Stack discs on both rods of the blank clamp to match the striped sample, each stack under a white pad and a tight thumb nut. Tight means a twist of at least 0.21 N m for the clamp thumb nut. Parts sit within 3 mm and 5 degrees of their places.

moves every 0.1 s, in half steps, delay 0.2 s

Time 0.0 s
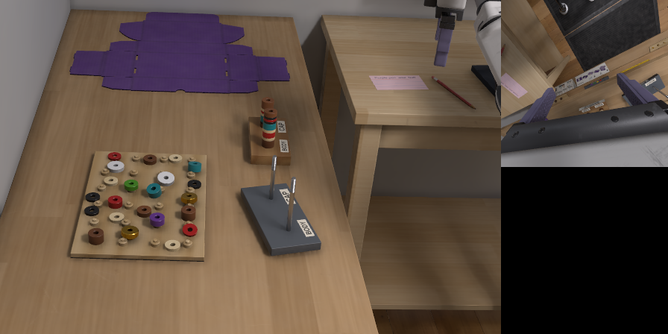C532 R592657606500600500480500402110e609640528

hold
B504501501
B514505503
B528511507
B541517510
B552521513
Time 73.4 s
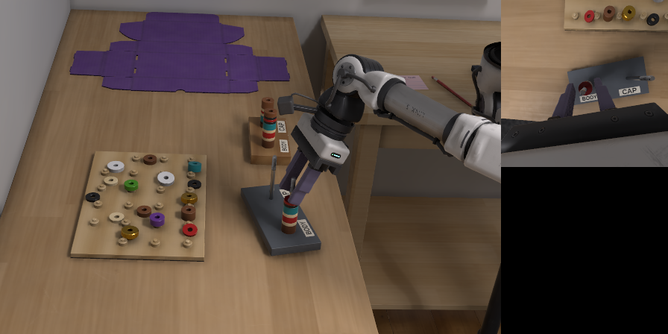C532 R523696543460591487469500595035e609648486

R446444542500476500500
R428474557500468500500e372468544
R422494561500462500500e362484553
R420508565500462500500e368482565
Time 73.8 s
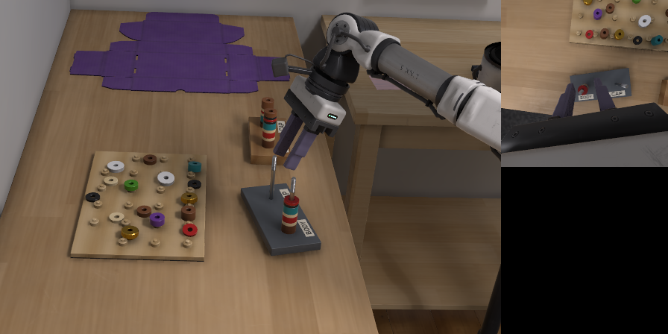C532 R518683547461591484461500592035e601639490

R420512565498462500500e381470578
R422522565498462500500
R424536563500464500500
R430554558500466500500
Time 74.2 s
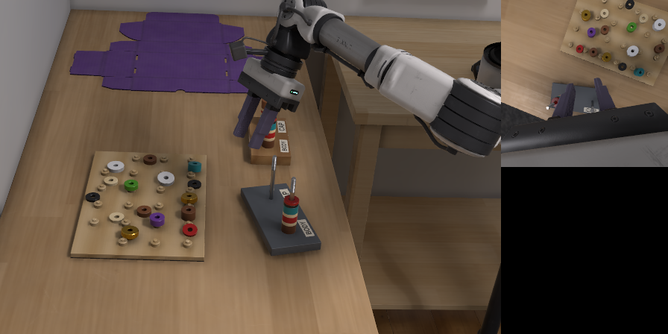C532 R502683560467591474439500579035e575635503

R438568552500470500500
R448580542500474502500
R457586535500480502500
R471576523500486502500
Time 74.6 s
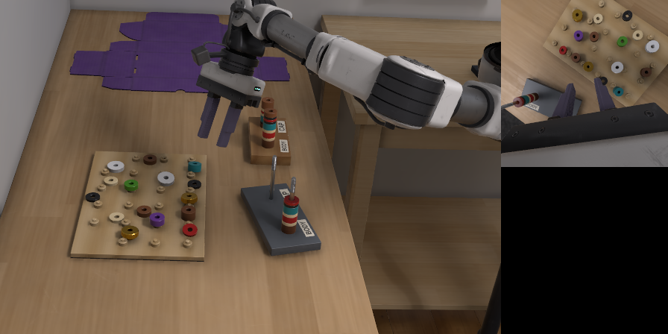C532 R486694573475591466420501560035e553638521

R481556515500492500500
R492528506
R498510502
hold
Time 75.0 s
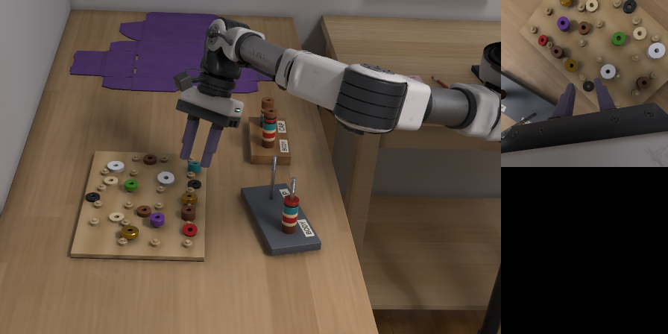C532 R481707577478591464415501553035e546644526

hold
hold
R500512500
R500526498
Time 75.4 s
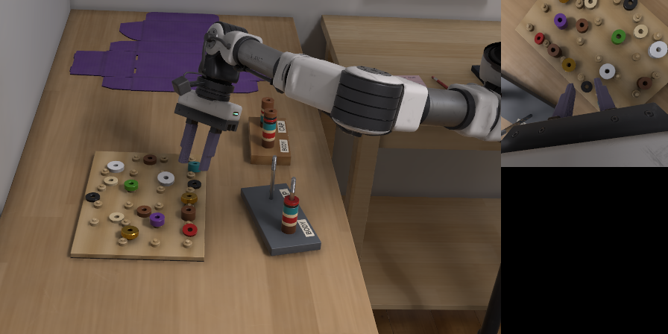C532 R481708577478591464415500553035e546644526

R500540498
R502542500
R502538500
R500526500
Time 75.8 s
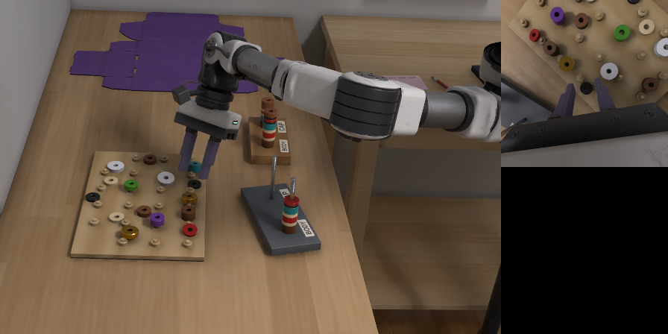C532 R480713577478591464415500553035e546646526

R500514500
hold
hold
R500500500502500500484
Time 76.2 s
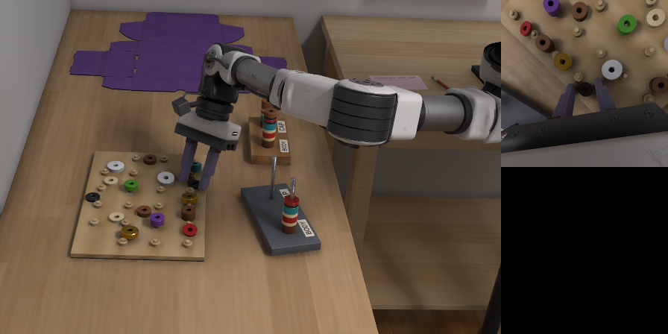C532 R481718577478590464415500553035e545649526

hold
R500500500500500500500
hold
hold
hold
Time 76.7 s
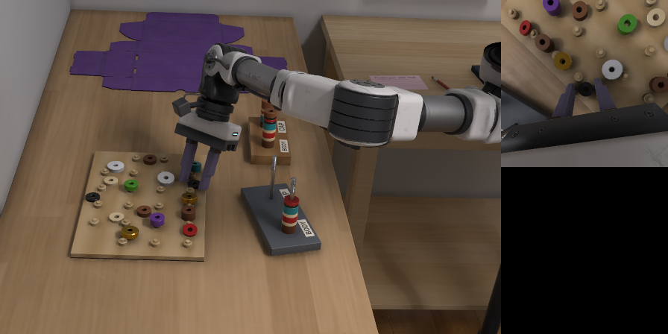C532 R481718577477591464415500553025e545649526

R500496500
R500482500
R498464500
R498456500
R500458500
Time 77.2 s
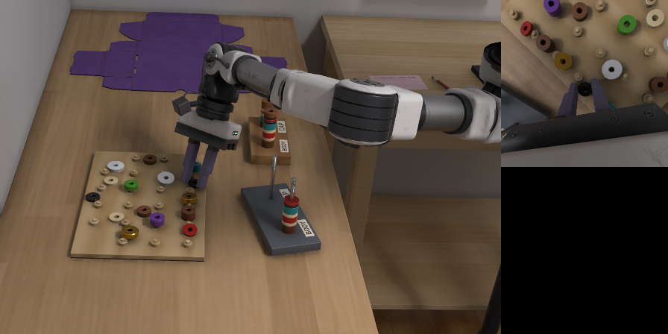C532 R481716577478591464415500553025e546647526

R500474498
hold
hold
hold
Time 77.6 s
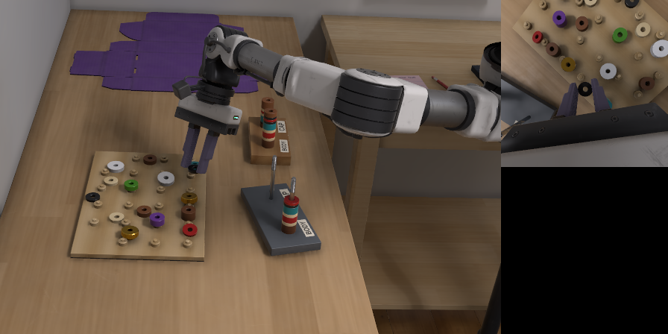C532 R481709577478591464415500553025e547645526

R506482494500502500500
R514460486500508500500
R525432475500514500500
R535418463500520500500e554464452
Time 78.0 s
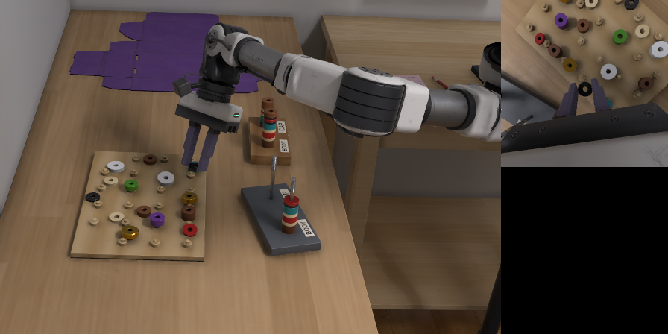C532 R482705576477591464416500555025e548642524

R548418452500526500500
R558432440500532500500
R566452434500536500500e587516413
R568470430500538500500e591540409
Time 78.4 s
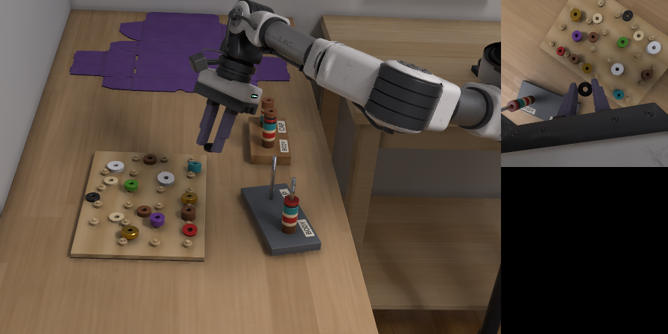C532 R489692568472590468425500566025e557637516

R570488430500538498500e599544415
R570496430500540498500
R572502432500540500500
R568502434500536500500e624532444
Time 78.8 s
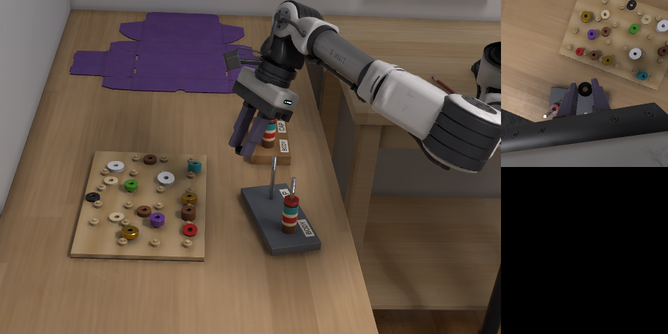C532 R505686553464591478448500585025e582643496

R556502446500528500500e605520464
R539502463500520500500
R519502483500512500500
R506502492
